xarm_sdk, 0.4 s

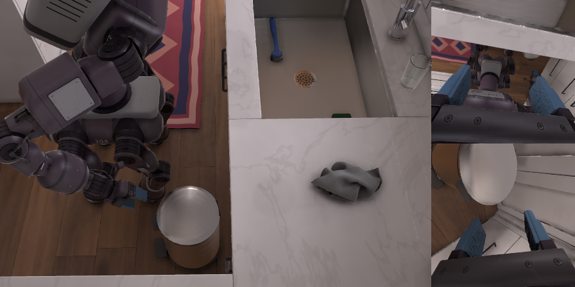R 182 -442 556, 71 -3 -70, 70 10 71, 63. L 553 -41 1188, 0 0 -100, 0 -100 0, 94. Camera 473 -1083 1971, -1 52 -85, 100 -1 -1
right.set_servo_cartesian([181.7, -441.9, 555.6, 134.7, 5.4, 92.9])
right.set_gripper_position(570)
left.set_servo_cartesian([553.5, -41.3, 1188.3, -180.0, 0.1, 0.0])
left.set_gripper_position(850)

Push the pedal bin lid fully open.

right.set_servo_cartesian([120.4, -418.1, 484.7, 126.0, 2.4, 86.7])
left.set_servo_cartesian([553.0, -41.1, 1188.9, -180.0, 0.0, 0.0])
